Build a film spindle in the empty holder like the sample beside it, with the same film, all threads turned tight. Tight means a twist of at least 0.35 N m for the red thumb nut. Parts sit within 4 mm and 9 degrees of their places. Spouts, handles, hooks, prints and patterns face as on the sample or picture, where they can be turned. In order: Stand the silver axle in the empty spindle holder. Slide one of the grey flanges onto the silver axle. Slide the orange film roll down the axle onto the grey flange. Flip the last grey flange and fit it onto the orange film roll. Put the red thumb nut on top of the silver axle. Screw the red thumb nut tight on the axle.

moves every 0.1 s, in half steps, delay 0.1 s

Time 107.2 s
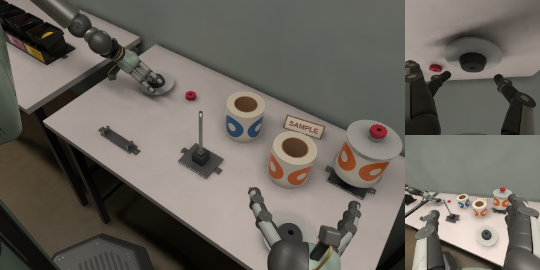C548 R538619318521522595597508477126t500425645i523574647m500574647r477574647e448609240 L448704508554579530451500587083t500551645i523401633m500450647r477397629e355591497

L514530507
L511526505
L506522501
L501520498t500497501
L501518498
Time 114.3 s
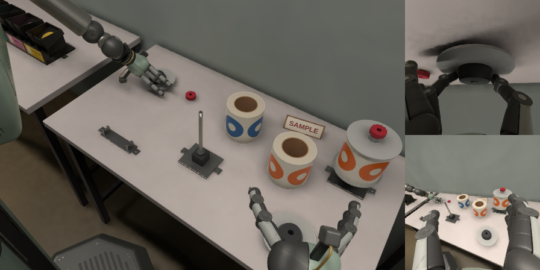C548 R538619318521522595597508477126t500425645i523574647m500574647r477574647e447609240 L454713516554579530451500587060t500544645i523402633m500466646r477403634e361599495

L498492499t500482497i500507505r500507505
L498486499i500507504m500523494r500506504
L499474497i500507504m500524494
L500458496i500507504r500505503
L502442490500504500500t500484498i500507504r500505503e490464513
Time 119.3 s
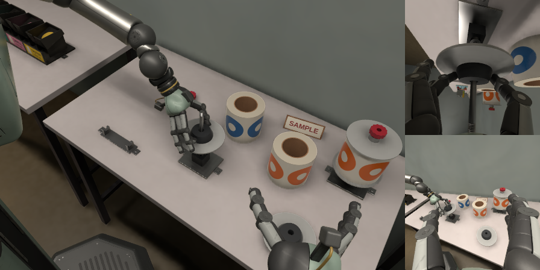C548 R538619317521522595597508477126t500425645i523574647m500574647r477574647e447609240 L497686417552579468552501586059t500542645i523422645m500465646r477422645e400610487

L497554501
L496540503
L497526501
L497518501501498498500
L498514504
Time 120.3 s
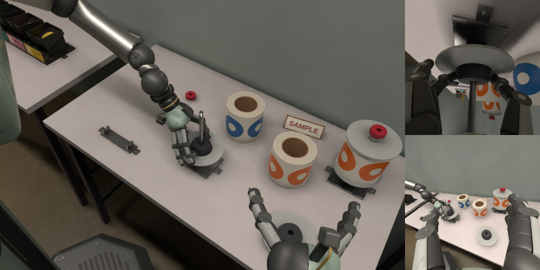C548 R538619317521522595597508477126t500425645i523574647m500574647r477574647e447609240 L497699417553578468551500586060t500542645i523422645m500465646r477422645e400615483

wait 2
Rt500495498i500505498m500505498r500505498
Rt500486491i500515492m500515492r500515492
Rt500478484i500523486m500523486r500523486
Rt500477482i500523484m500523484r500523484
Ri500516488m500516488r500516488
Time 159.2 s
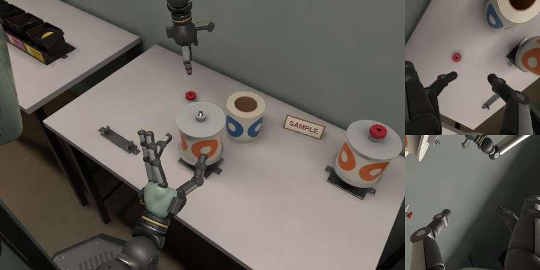C548 R490643367537458583427431497084t500449645i523599633m500550647r477602629e410631260 L488671481509599496500496400058t500539645i523398629m500463647r477398629e413573496

L497588543505492509500e543534470
L496582540503494508500e545522466
L497566534504496506500e542516467
L498544523503496504500e534512474
L498522513e521506483
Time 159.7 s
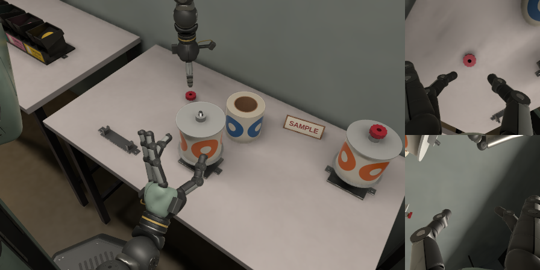C548 R490644367537458583427431497084t500449645i523599633m500550647r477602629e410631260 L488694493501600499507499400058t500539645i523398629m500463647r477397629e424581488

L497510505502498501500e517502488
L497504501
hold
hold
hold
L498522499
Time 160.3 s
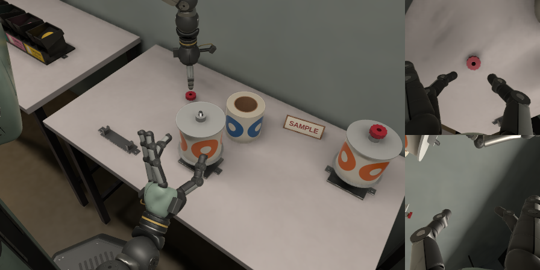C548 R490643367537458583427431497084t500449645i523599633m500550647r477602629e410631260 L488697496500600500509500400058t500539645i523398629m500463647r477397629e427581485

L498548499
L499564497
L501564498
L498554499501500498500
L498538499
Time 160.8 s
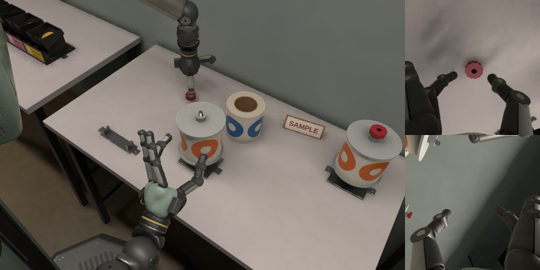C548 R490643367537458583427431497084t500449645i523599633m500550647r477602629e410631260 L488710495500600500509500400058t500539645i523398629m500463647r477397629e431591478

L498520499
L498510499
hold
hold
hold
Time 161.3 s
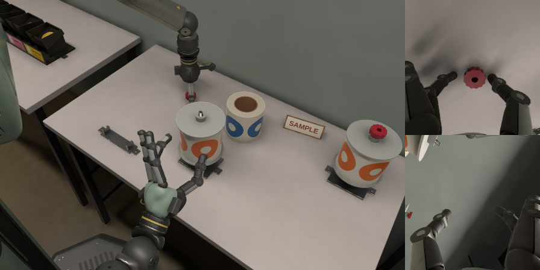C548 R490643367537458583427431497084t500449645i523599633m500550647r477602629e410631260 L488716495500600500509500400058t500539645i523398629m500463647r477397629e433596474

Lt500497500m500503500
Lt500493500m500507500
Lt500490500m500510500
Lt500488500m500512500
Lt500497499m500505499r500501501
Lt500491498i500502502m500513497r500504504
Lt500485496i500505504m500521493r500506505
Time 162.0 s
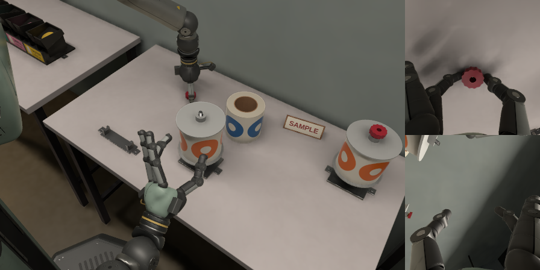C548 R490643367537458583427431497084t500449645i523599633m500550647r477602629e410631260 L488716495500600500509500400037t500529645i523398629m500474647r477397629e433596474

Lt500482495i500507506m500525491r500506505
L498496499i500506505r500506505
L498492499t500482494i500506505m500525491r500506505
L496484498i500507505r500507505
L497474496t500483495
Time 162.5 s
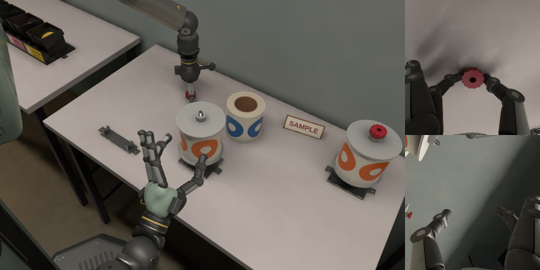C548 R490643367537458583427431497084t500449645i523599633m500550647r477602629e410631260 L488716496500600500509500400033t500527644i523405636m500476646r477405636e433596475

L500464496500490500500
L501454494500472500500i500504502r500504502
L499446488498448499500i500504502r500505503
L499440484497424501500i500504503r500505503
L499436473497412501500i500505503r500505503
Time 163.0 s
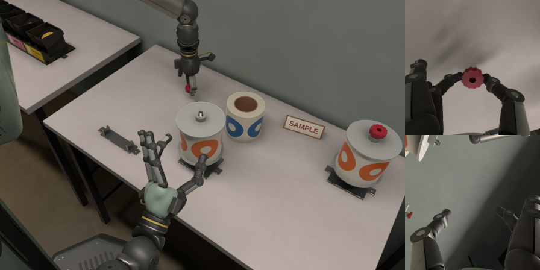C548 R490643367537458583427431497084t500449645i523599633m500550647r477602629e410631260 L488706494501600500530500405033t500526644i523413641m500476646r477413641e428588482

L504436460497410501500
L505436452497408501500i500499499r500502501
L505438447499406502500i500500499
L505442447499408502500
L506442445497408501500i500503501r500501500
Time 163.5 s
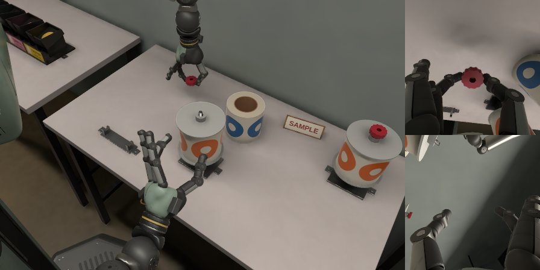C548 R490643367537458583427431497084t500449645i523599633m500550647r477602629e410631260 L489689483501600500592499460033t500526644i523416643m500476646r477418644e423584488

L505442443497408501500i500505502e509480500
L506440441497406501500e521454499
L507440444497408501500r500503501e527444495
L505440443496406503500e528438491
L505442443496408503500e530438488
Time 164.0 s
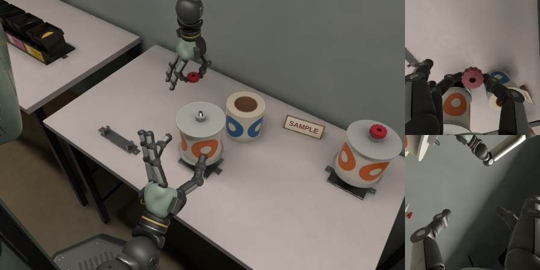C548 R490643367537458583427431497084t500449645i523599633m500550647r477602629e410631260 L492673469501600500589499545033t500526644i523421644m500476646r477420644e425576488

Re500504500 L505442443497408501500e530430483
Re502498501 L505442443497406501500e528430478
L506444441496406503500e526446477
L505450438498408504500e528458474
L506456436499408502500e531460468
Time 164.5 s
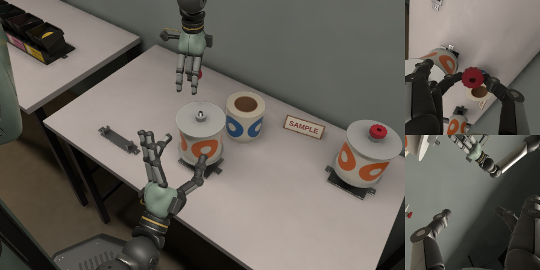C548 R490643367537458583427431497084t500449645i523599633m500550647r477602629e410631260 L493657453501600500522500598033t500526644i523422645m500476646r477422645e431558484

L507462430499406502500e532464464
L507474426497406501500e534474461
L508482422497406501500e535484459
L507488424497408501500e536492457
L506496432496408503500e531498462
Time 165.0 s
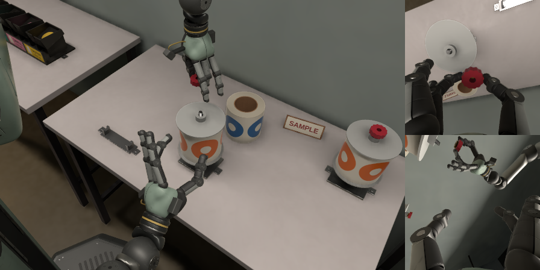C548 R490643367537458583427431497084t500449645i523599633m500550647r477602629e410631260 L496649434501600501439500579033t500526644i523422645m500476646r477422645e440550475

L504504444496408503500e528500465
L502508459499406502500e520512476
L501510474499408502500e512524488
L499508484499418502500
L497504492500436500500
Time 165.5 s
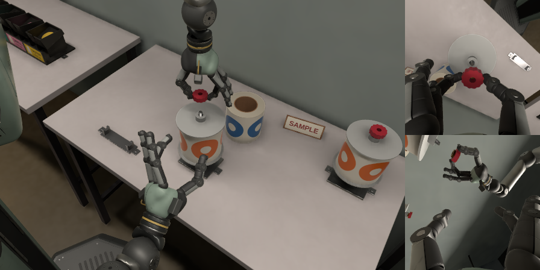C548 R490644366537458583427431497084t500449645i523599633m500550647r477602629e410631260 L498651420500600500400500504033t500526644i523422645m500476646r477422645e446552467

L497502496500460500500
L497500501500484500500
hold
hold
L497512501500500500500
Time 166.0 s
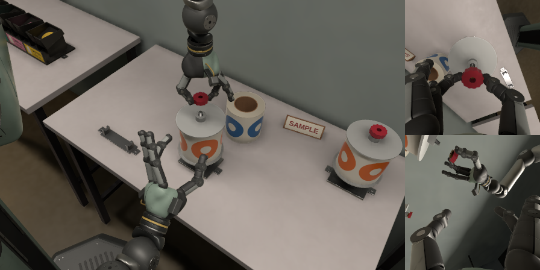C548 R490643366537458583427431497084t500449645i523599633m500550647r477602629e410631260 L498651419500600500404500472033t500526644i523422645m500476646r477422645e447555467

L497526501
L497530501
L497530501503500499500
L496526500
L497520501
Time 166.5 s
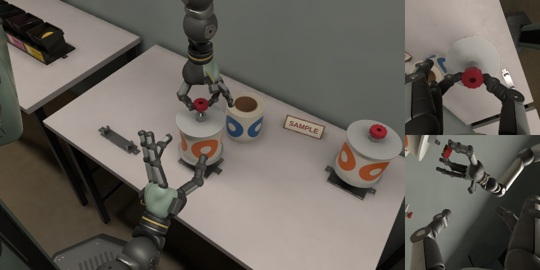C548 R490643367537458583427431497084t500449645i523599633m500550647r477602629e410631260 L498658419500600501404500472033t500526644i523422645m500476646r477422645e448559466

L497516501
L497512501
L496506503
L496504503
hold
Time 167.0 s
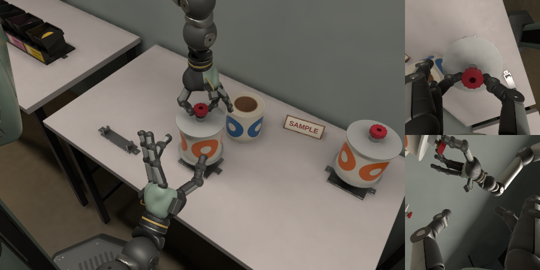C548 R490643366537458583427431497084t500449645i523599633m500550647r477602629e410631260 L498661419500600501404501472033t500526644i523422645m500476646r477422645e448561465

hold
L496504503500514500500
L496504503500536500500e503490495
L496504503501566498500
L496504503501590498500
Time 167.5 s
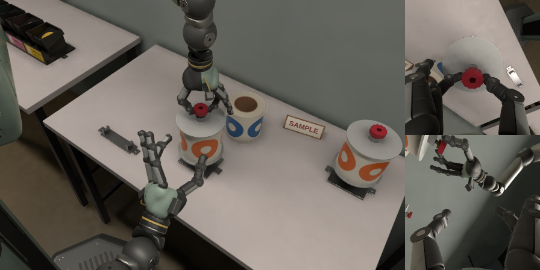C548 R490643366537458583427431497084t500449645i523599633m500550647r477602629e410631260 L498662419500600501401501490033t500526644i523422645m500476646r477422645e449560465

L496504503501602498500e504472491
L496504503501604498500
L496504503501608498500
L496504503501606498500
L498502504499606497500e501470489
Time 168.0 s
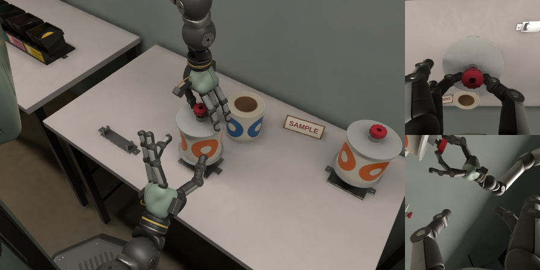C548 R490643366537458583427431497084t500449645i523599633m500550647r477602629e410631260 L498662419501600501434500575033t500526644i523422645m500476646r477422645e449553463

L499504502499606497500
L497504501501604498500
L497502501501606498500e508476479
L499502502501606498500e502484492
L499504502499606497500
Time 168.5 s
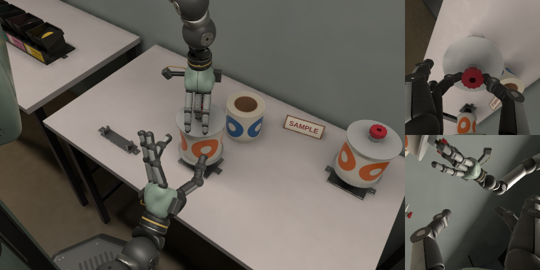C548 R490643366537458583427431497084t500449645i523599633m500550647r477602629e410631260 L498662419501600500525500597033t500526644i523422645m500476646r477422645e450545459

L499504502499606497500e500502500
L499502502502606496500e501510503
L497502501501604498500
L499504502501604498500e504506495
L500504500501606498500e503506499
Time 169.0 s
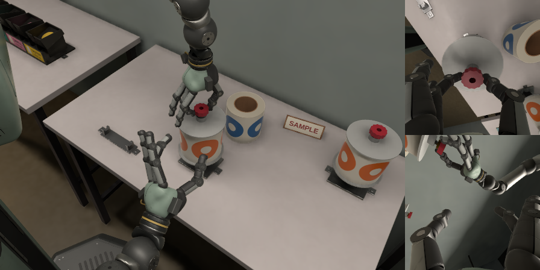C548 R490643367537458583427431497084t500449645i523599633m500550647r477602629e410631260 L498662419500600499594500533033t500526644i523422645m500476646r477422645e450544458

L498502499499606497500e503508499
L497504501500606496500e502502496
L498504499502606496500e503500493
L496502498501604498500e504506495
L498504499501604498500e504506495
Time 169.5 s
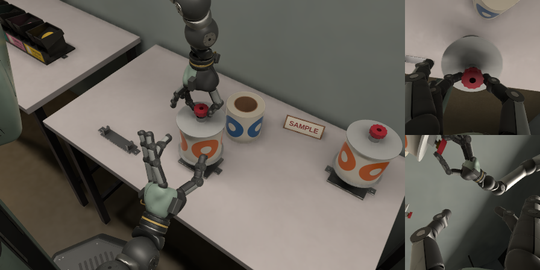C548 R490643366537458583427431497084t500449645i523599633m500550647r477602629e410631260 L498662419499600499580500439033t500526644i523422645m500476646r477422645e451545457

L498504499499604497500e502500496
L496502498500606496500e501502498
L496502500500604496500e502500496
L496504500501606498500e503506499
L496504498501606498500
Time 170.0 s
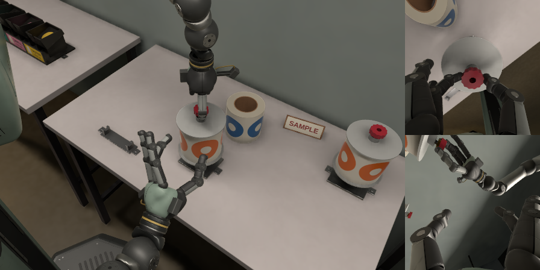C548 R490643366537458583427431497084t500449645i523599633m500550647r477602629e410631260 L498662419499600501495500400033t500526644i523422645m500476646r477422645e451544456

L496502498499602497500
L494502499501582498500
L496504500500556500500
L496502498500530500500
hold
